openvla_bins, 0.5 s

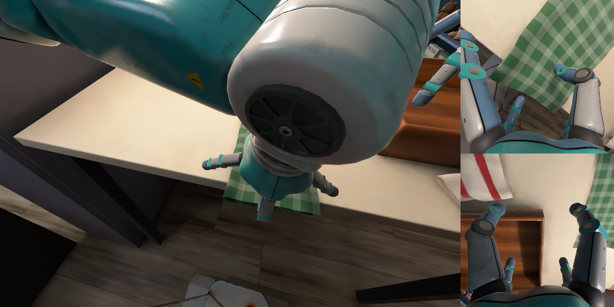R 301 -97 251, 1 67 75, -51 -64 58, 120, tips 0 -66 123, 67 0 123, 0 67 123, -67 0 123. L 58 40 283, 7 37 92, 23 -91 35, 66, tips 0 40 123, 96 0 108, 0 -39 123, -92 0 112. Base. Head 14 49. Camera 267, 0 -66 -75

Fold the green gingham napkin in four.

128 128 128 128 128 128 242 128 128 128 128 128 128 128 128 128 128 128 128 128 138 139 128 128 128 134 128 128 128 128 128 128 128 128 128 128 128 128 128 128 128 128 128
